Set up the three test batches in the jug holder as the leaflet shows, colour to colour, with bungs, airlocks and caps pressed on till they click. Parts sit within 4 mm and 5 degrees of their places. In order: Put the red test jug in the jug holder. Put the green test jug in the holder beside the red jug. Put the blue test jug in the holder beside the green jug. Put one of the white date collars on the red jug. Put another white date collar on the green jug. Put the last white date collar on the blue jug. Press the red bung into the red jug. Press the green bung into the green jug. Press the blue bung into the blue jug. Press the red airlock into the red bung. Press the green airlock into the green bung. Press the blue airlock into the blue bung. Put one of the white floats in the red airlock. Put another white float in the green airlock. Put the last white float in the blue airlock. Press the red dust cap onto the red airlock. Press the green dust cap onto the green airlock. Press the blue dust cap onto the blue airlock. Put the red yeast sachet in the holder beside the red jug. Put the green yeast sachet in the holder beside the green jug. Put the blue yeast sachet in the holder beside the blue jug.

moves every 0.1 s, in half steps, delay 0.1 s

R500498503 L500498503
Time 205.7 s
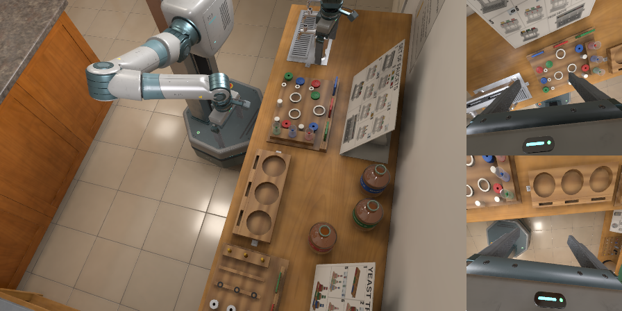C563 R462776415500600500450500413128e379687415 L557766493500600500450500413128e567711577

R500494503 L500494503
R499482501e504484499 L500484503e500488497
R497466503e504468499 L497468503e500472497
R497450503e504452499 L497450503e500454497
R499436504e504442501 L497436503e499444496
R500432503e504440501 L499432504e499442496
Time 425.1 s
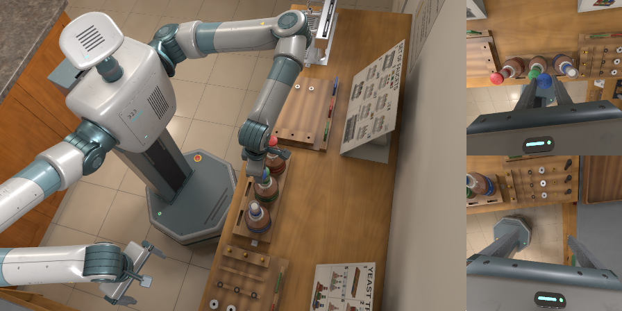C563 R407744281500600500448500415128e325655283 L488762360499600501478501403040e519686441

L461526394499510499500e458518394
L471534421497508500500
L483536449
L491534475
L497528492
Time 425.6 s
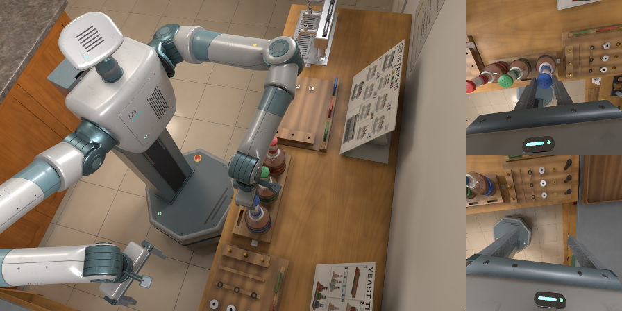C563 R407744281500600500448500415128e325655283 L482768341500600501472501404040e512689421

L499520499
L499512501
hold
hold
hold
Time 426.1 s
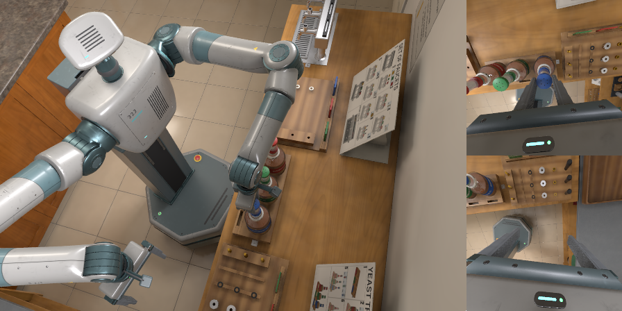C563 R407744281500600500448500415128e325655283 L481772340500600500472500404040e511692419

hold
L499504504
L500508503
L500512503
L500512503
L500510503
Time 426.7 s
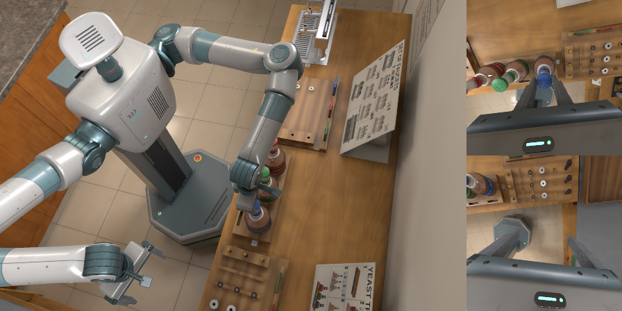C563 R407744281500600500448500415128e324655283 L482773340499600500472500404040e512693419

hold
hold
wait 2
L499504504
L499510504
L500516503
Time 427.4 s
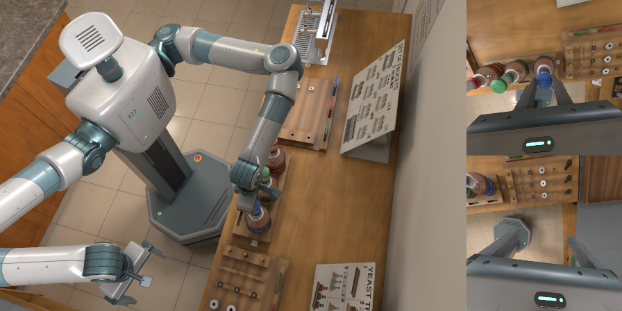C563 R407744281500600500448500415128e325655283 L482775340500600500472500404040e512694419

L500516503
L500516503
hold
hold
L500504503
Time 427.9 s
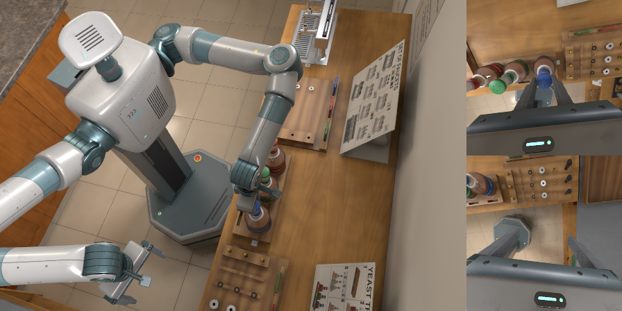C563 R407744281500600500448500415128e325655283 L482776340500600500472500404040e512695419

L499496504
L499494504
hold
hold
hold
L499494501500500500512
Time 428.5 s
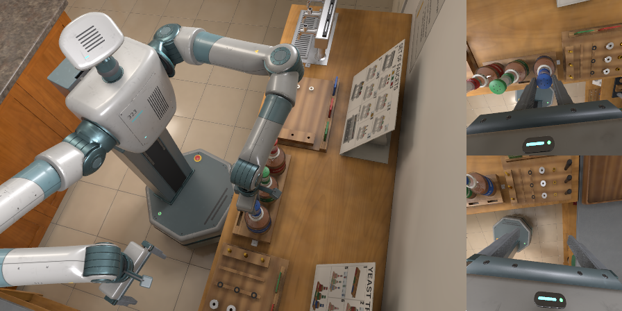C563 R407744281500600500448500415128e325655283 L482776340500600500472500404040e512694419

hold
hold
L499496504
L499490504
L500476503
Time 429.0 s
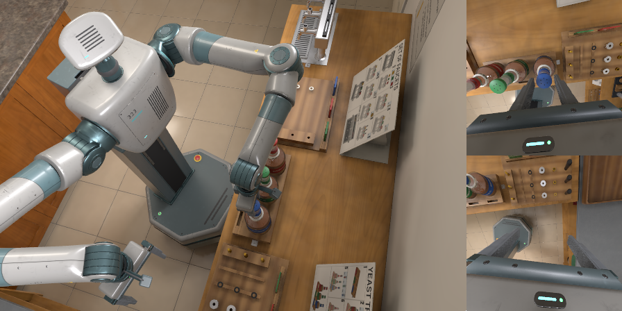C563 R407744281500600500448500415128e324655283 L481775340500600500472500404052e512694419

L507462513499500499526
L519456530
L536460558
L556472586
L571486607e543492607
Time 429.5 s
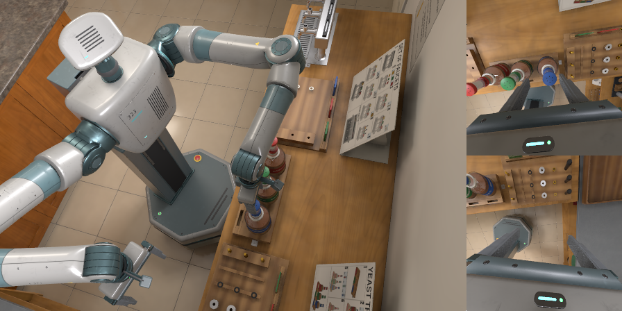C563 R407744281500600500448500415128e325655283 L485769345500600500472500404078e513691423

L580500618e543500619
L581510623e539504623
L581516623
L581522623
L581530623
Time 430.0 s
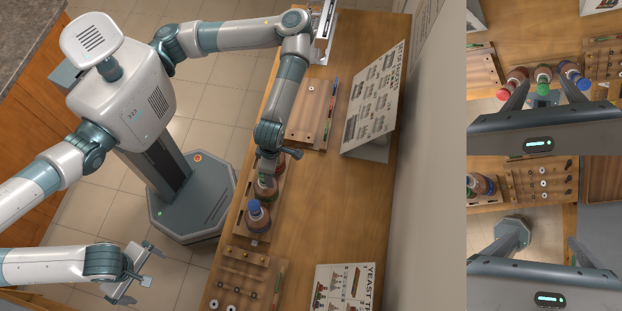C563 R407744281500600500448500415128e324655283 L501769368500600499472499404078e522690447

L581536623
L580538621
L579542620e505530620
L579544620e499530615
L577548618e494528612
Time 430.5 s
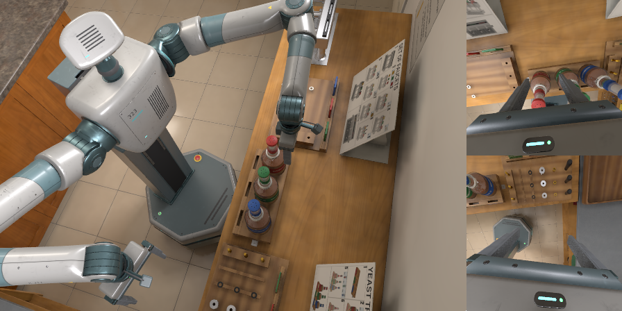C563 R407744281500600500448500415128e324655283 L517777391500600499472499404078e525696473

L577548618
L577550618
L577548618
L576548620
L579548620e475526591
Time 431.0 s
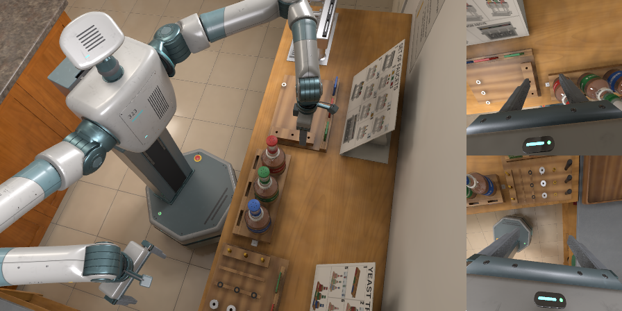C563 R407744281500600500448500415128e324656283 L532787414500600499472499404078e523702496

L579546620
L579544620
L579544620
L577542618
L577542618
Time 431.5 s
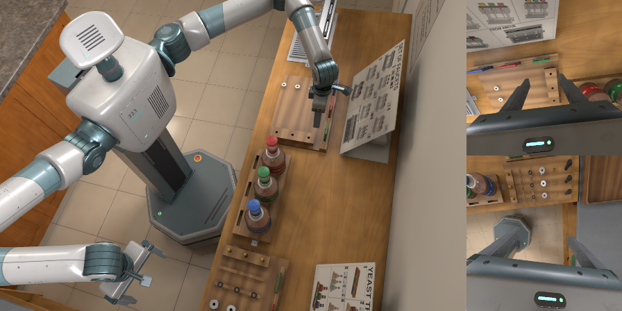C563 R407743281500600500448500415128e324655283 L548796438500600500472499404078e517708513

L576544617501498499500e476520547
L570544606e483516534
L560544590e489512523
L544540569
L529534545
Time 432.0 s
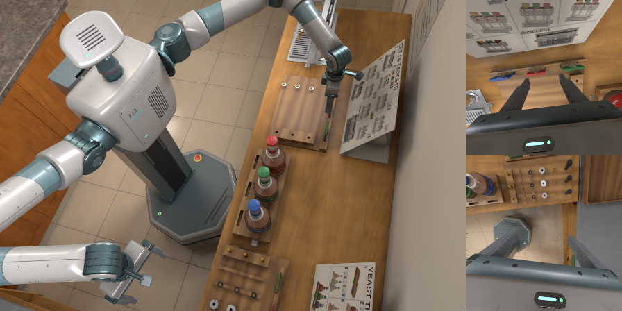C563 R407743281500600500448500415128e324655283 L562805458499600500473500404078e513712523

L516524527
hold
hold
hold
L499498501500500500500
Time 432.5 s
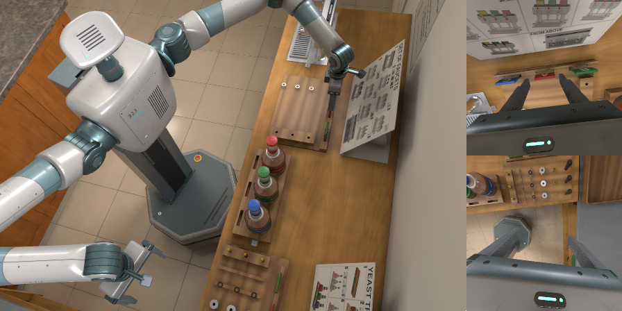C563 R407743281500600500448500415128e325655283 L565809463500600500473500404078e512713524

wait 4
L499498499
L497498497
hold
L497498497
hold
hold
